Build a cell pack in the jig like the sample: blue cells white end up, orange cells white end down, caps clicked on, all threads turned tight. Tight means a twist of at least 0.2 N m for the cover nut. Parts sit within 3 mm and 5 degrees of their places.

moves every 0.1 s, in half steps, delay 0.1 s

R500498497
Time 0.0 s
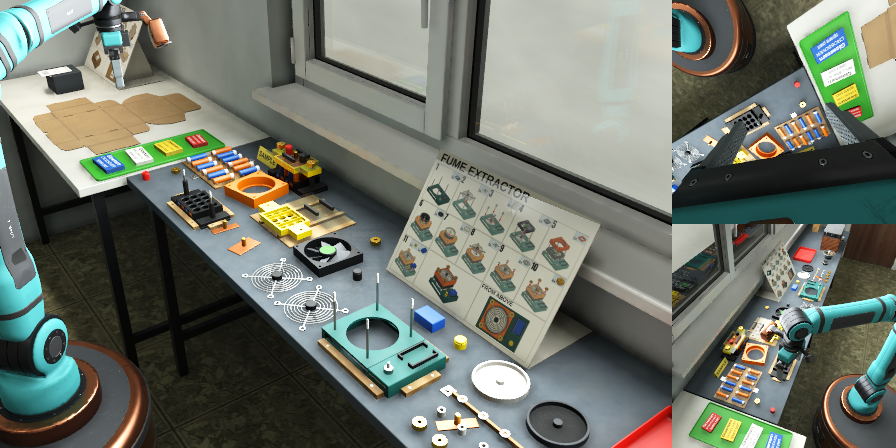C529 R354644704500600500469500595110

B502497500
B507490500
R498496496 B514480500
B521470500
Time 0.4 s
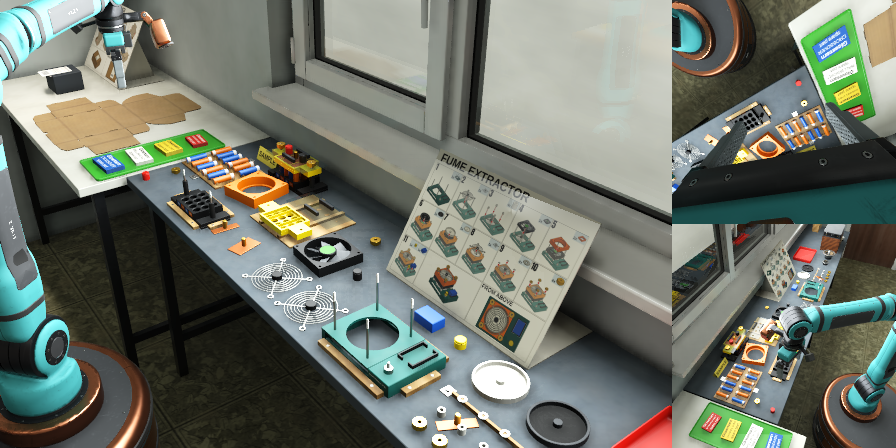C529 R358645701500600500469500595110

B527461500
B531454500
B534450500
B536447500
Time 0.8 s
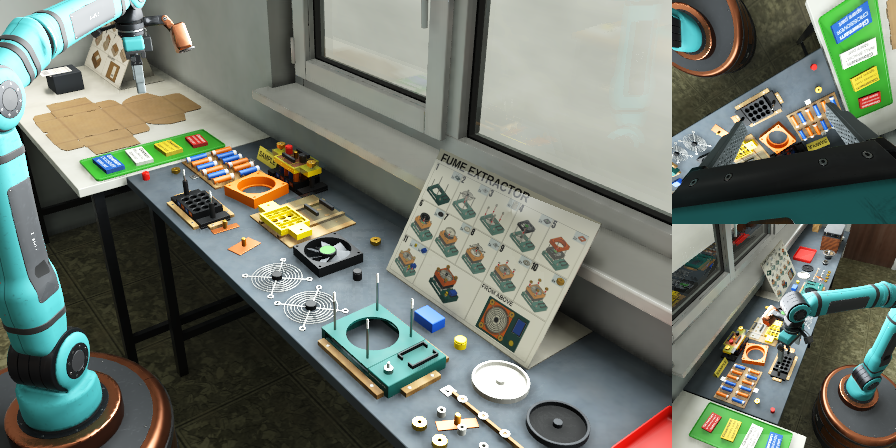C529 R373644689500600500469500595110

R499498499 B537447500
B536448501
B533452500
B529457500
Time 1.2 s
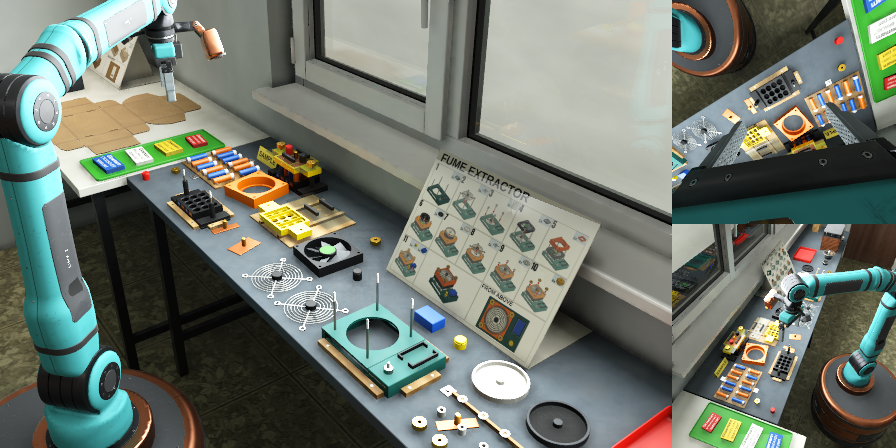C529 R395644672500600500469500595110

B524464500
B519473500
B512483500
hold
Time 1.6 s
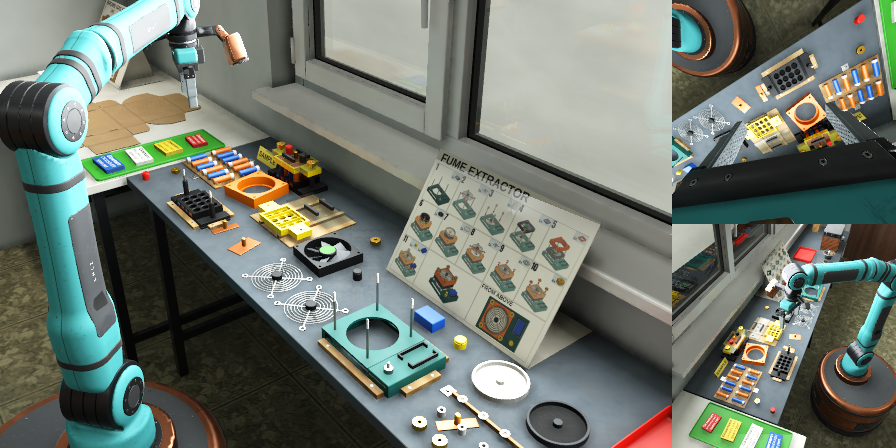C529 R409644662500600500469500595110

hold
hold
hold
hold
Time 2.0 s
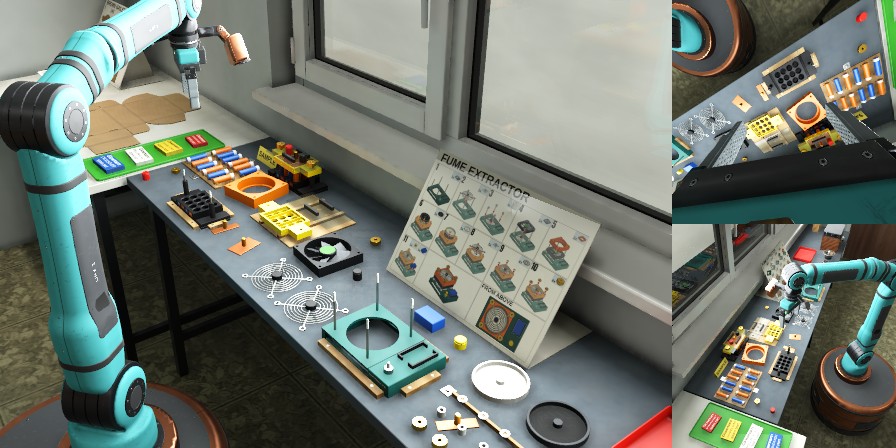C529 R409644662500600500469500595110

hold
hold
R500502503500490500460
R500508511500476500460
R501520525500450500460
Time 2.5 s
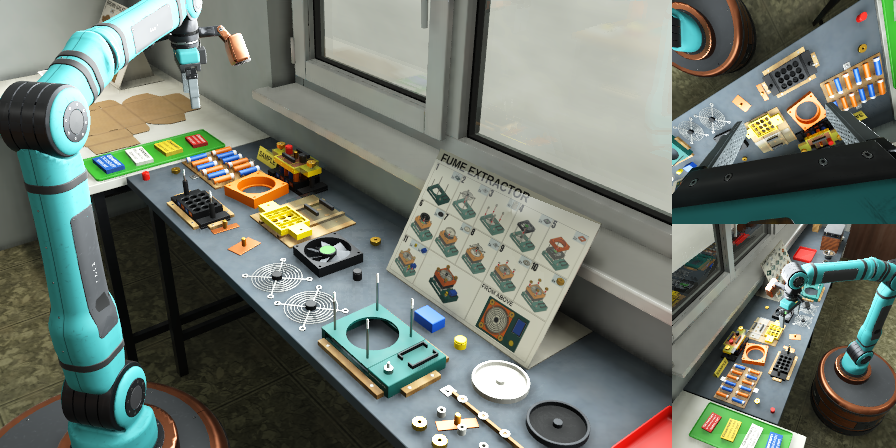C529 R409644662500600500468500595107

R503530538500428500460
R504540549500406500460
R505546556501394501476
R506550562501386501500
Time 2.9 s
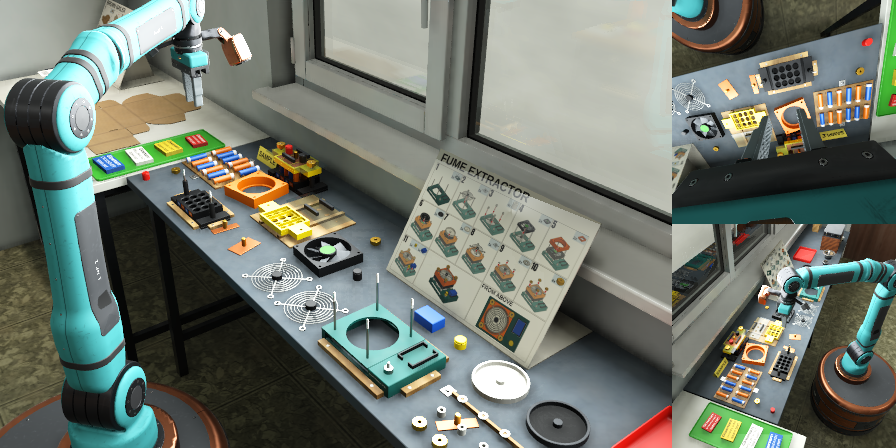C529 R410649667500600499437501578027

R506552562503382500500
R507552563503380500500
R506554562501380499500
R507554563500382500500
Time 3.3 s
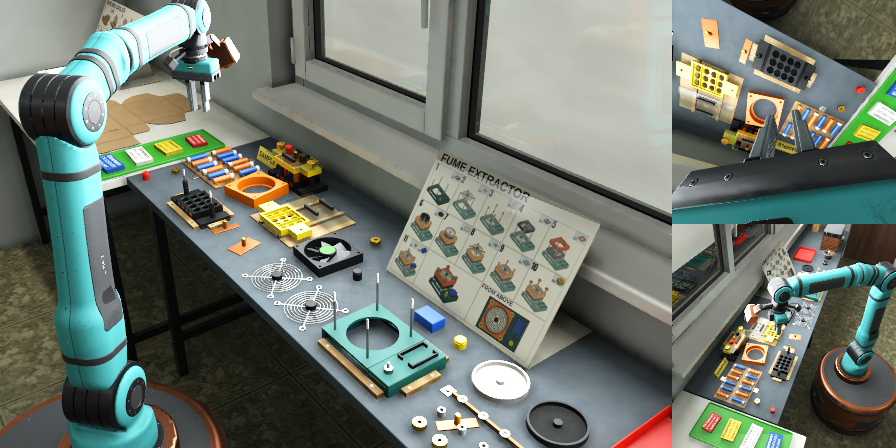C529 R411658678500600500403500523023

R507554563500382500500
R507554563501382501500
R506554562501380501500
R506554562501380501500
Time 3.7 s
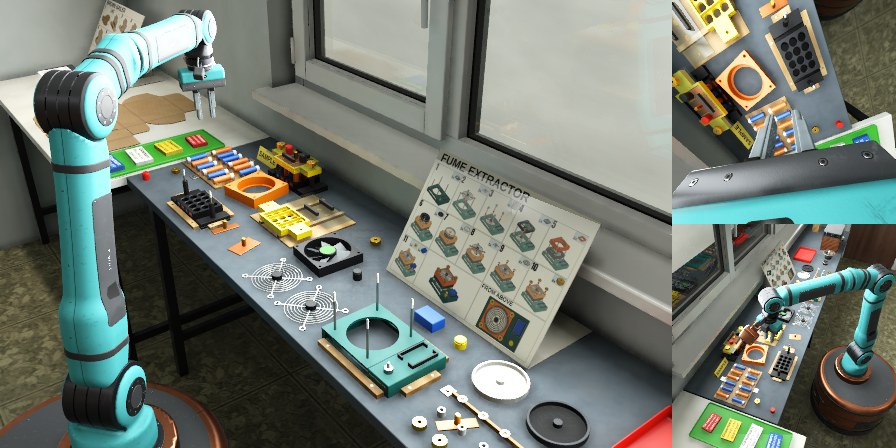C529 R412667689500600499409500457023

R506552562500380500500
R507552563500380500500
R507552563500380500500
R506554562500382500500
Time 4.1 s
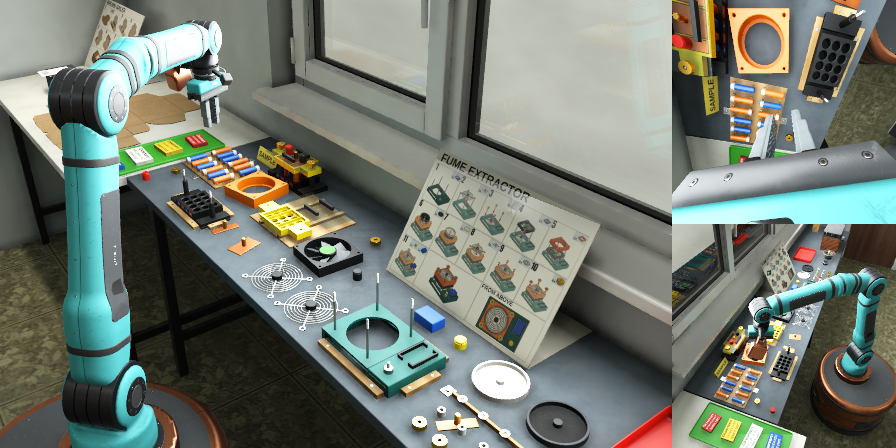C529 R413676699500600500456500410023

R506554562500382500500
R505550559500388500500
R505546554500398500500
R503534541500420500500
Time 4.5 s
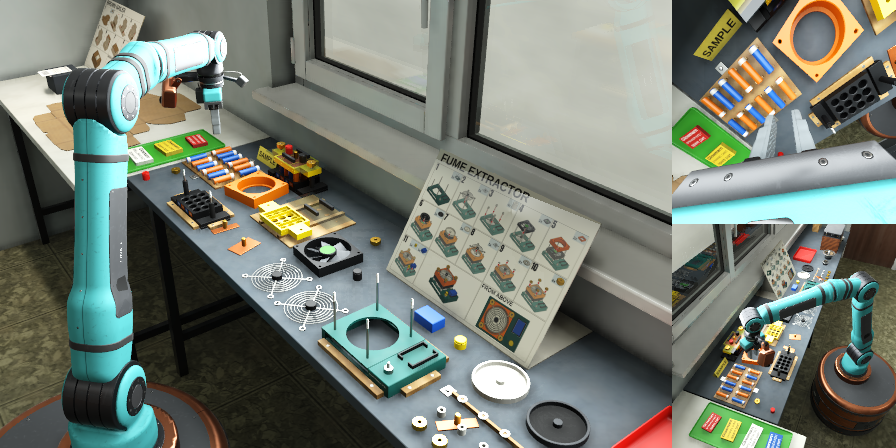C529 R414685710500600500521500402023

R501522528501442501500
R501510514
R500504506500484500500
hold
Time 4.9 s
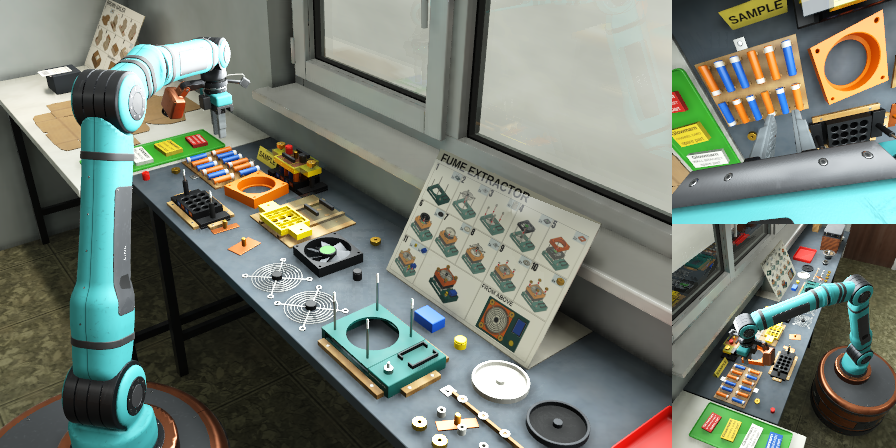C529 R415690716500600500556500417023

hold
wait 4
R498494496
hold
hold
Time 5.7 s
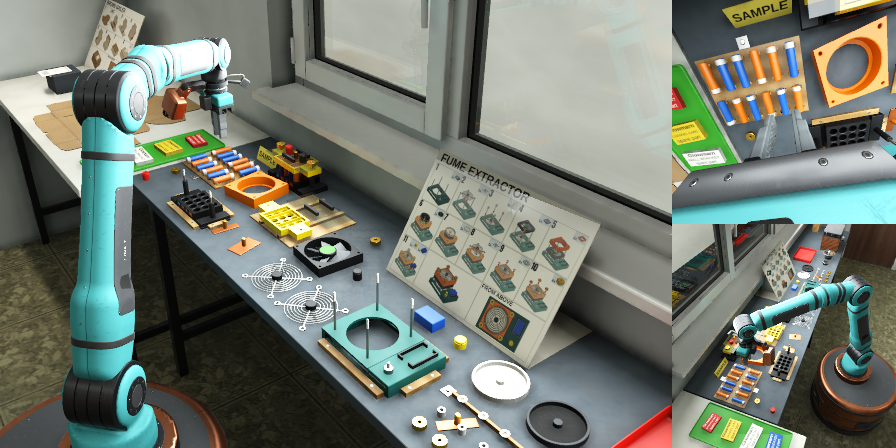C529 R415691716500600500558500419023

hold
hold
R497498494501500499500
R494500492503500497500
R491514481508502491500
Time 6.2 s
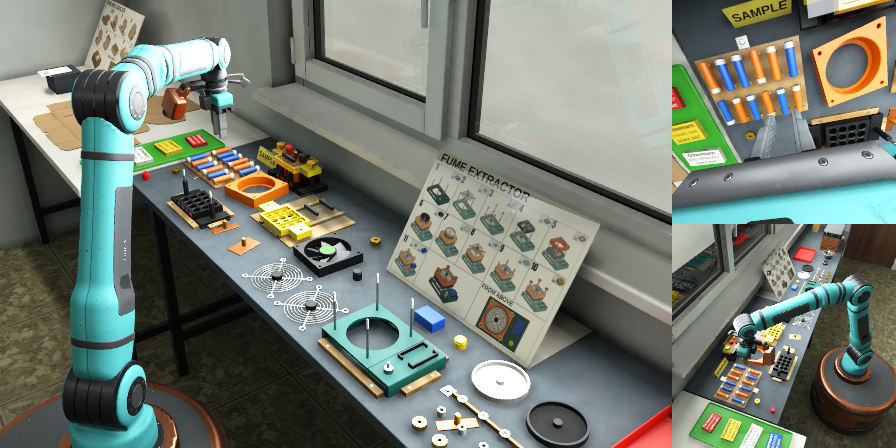C529 R415690716500600500558500419023

R486534471513502482500
R481562456519502474500
R474584446524502468500
R472590445524502468500
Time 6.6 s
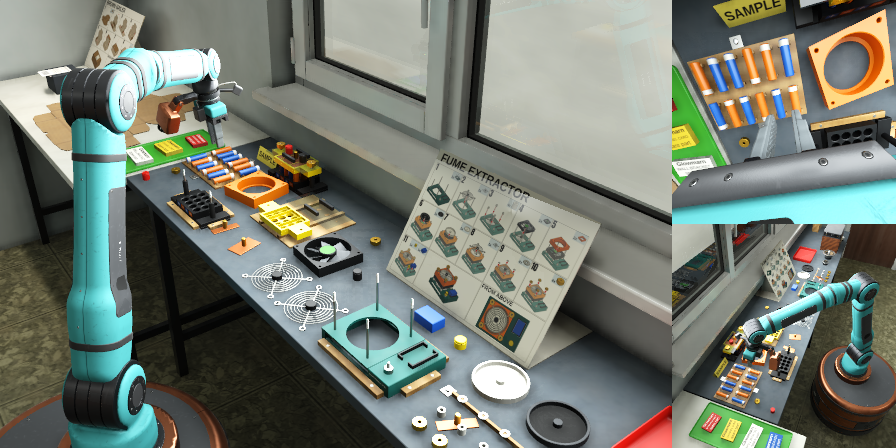C529 R413697711510599507557500418023

R475584450520502472500
R481564464513500482500
R488544475507500490500
R494522486
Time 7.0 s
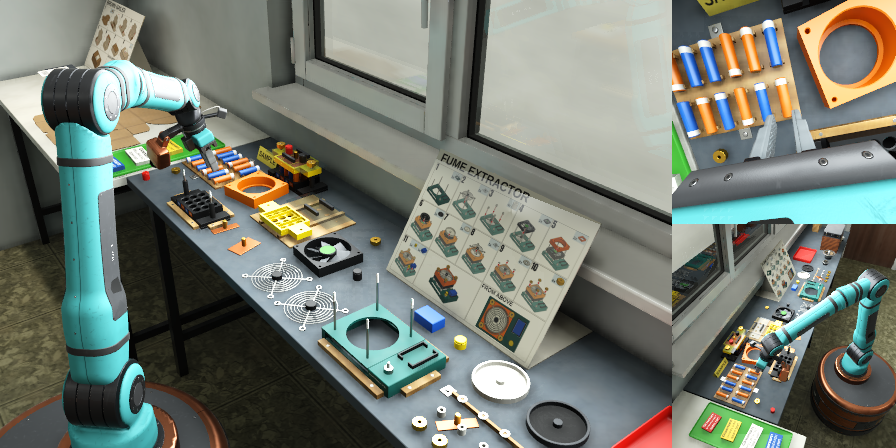C529 R409711703525595518557500418023

hold
hold
hold
hold
R497512497
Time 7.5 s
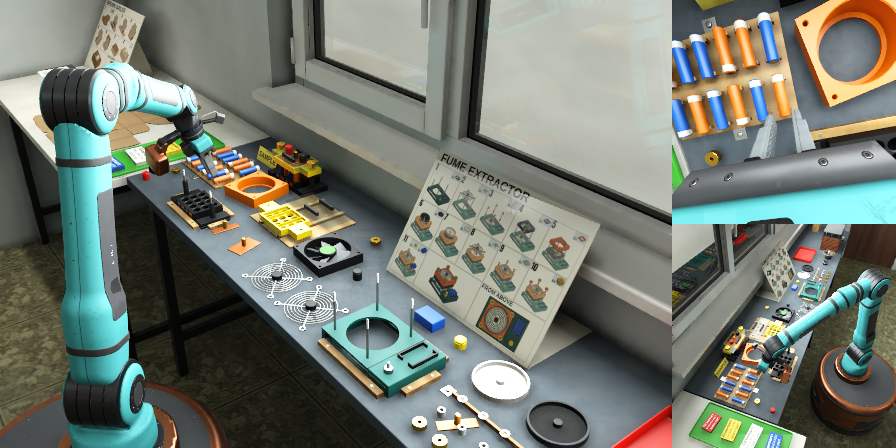C529 R409713702526595518557500418023

R498524496499500501500
R498536496
R500534497
R499528499
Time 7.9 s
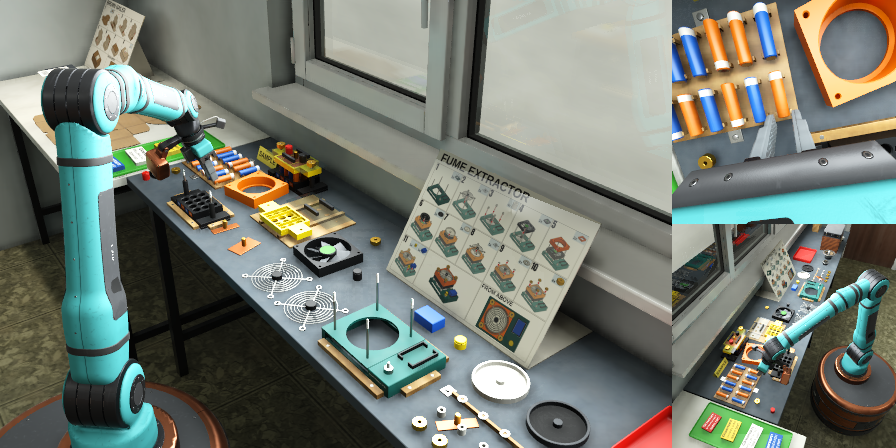C529 R409718702525595517557500418023

R499518499
R499510499
hold
hold
R499502499500498500477
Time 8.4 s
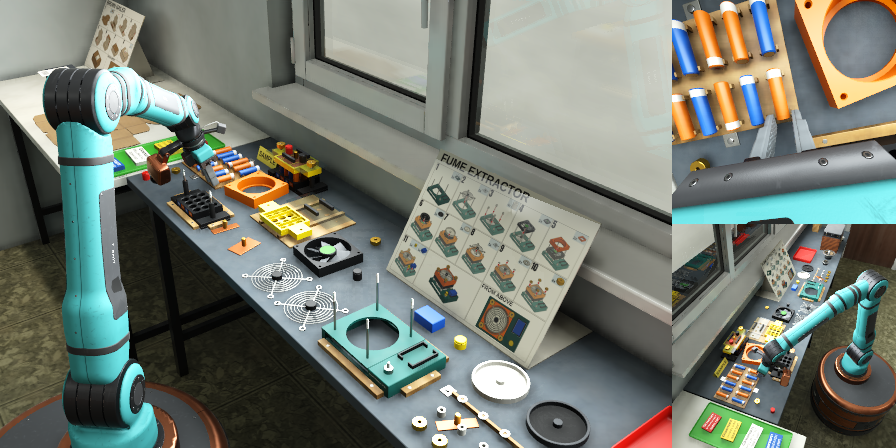C529 R409720702525595517557500418023

hold
hold
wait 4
R500494497
R500484497
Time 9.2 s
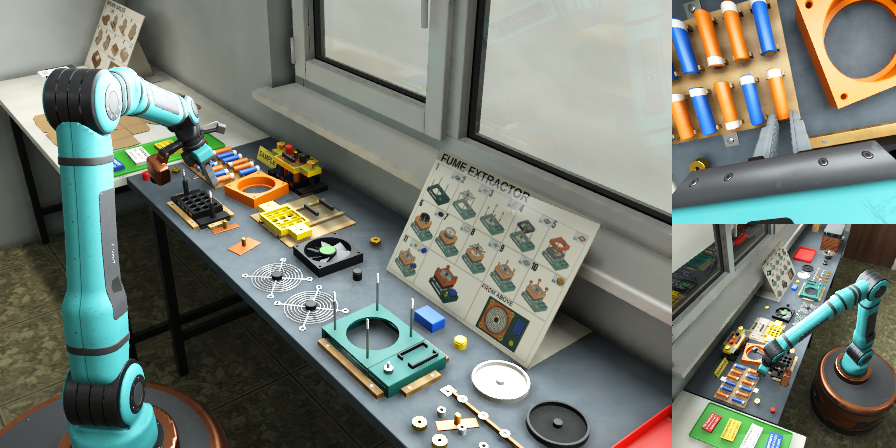C529 R408720702525595518557500418017

R499474499500504500500
R496464499500510500500
R493460499500526500500
R490458496500546500500
